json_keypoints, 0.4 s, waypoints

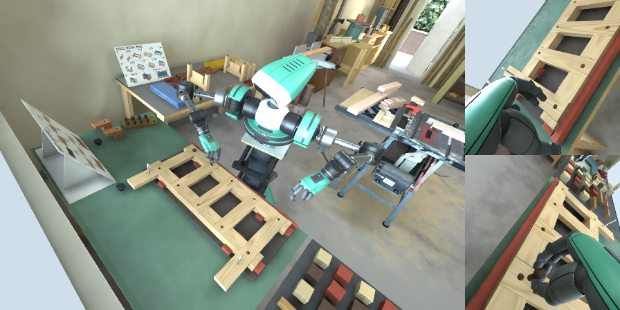R 429 -145 103, 1 0 -100, 22 97 1, 13, tips 15 33 124, 24 60 125, 6 61 125, -10 43 56, -22 42 51. L 453 303 168, 1 0 -100, -76 65 -1, 67, tips 15 -6 124, 24 -88 125, 6 -88 125, -10 -40 66, -22 -39 60. Base. Camera 1159 236 849, -71 -27 -65, -47 87 16
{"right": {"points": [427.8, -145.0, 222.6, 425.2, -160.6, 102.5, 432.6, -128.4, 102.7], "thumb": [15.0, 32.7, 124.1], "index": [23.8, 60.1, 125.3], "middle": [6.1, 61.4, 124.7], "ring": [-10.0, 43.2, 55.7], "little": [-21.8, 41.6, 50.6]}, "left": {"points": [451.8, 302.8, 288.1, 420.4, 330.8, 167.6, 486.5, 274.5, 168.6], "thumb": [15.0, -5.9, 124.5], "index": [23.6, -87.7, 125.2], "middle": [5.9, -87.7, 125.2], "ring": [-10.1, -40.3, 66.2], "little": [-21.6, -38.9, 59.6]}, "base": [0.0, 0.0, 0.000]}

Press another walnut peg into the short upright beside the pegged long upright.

{"right": {"points": [418.5, -145.3, 211.4, 414.9, -154.3, 91.4, 419.3, -134.8, 91.5], "thumb": [16.5, 44.2, 120.9], "index": [22.4, 52.6, 122.7], "middle": [6.0, 56.3, 122.6], "ring": [-10.3, 42.6, 55.9], "little": [-21.4, 41.6, 50.5]}, "left": {"points": [451.9, 302.9, 288.0, 420.4, 330.9, 167.5, 486.8, 274.5, 168.5], "thumb": [15.0, -6.2, 124.5], "index": [23.6, -88.2, 125.2], "middle": [5.9, -87.8, 125.2], "little": [-21.4, -38.8, 59.6]}, "base": [-0.1, 0.0, 0.001]}
